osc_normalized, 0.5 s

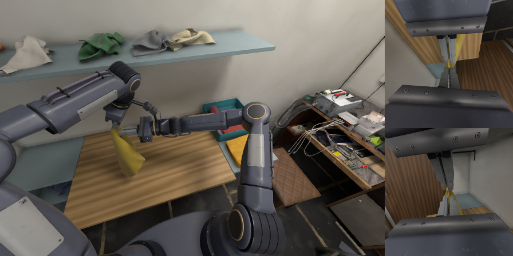R 498 149 1135, 12 99 0, 99 -12 -1, 4. L 500 158 1174, 13 45 -89, -96 28 0, 2. Base. Camera 50 -22 1570, 65 -19 -73, -28 -96 0

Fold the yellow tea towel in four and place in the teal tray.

[-0.002, 0.004, -0.068, -0.008, -0.009, -0.013, 0.89, 0.000, 0.000, 0.000, 0.000, 0.000, 0.000, 0.96, 0.000, 0.000, 0.000]
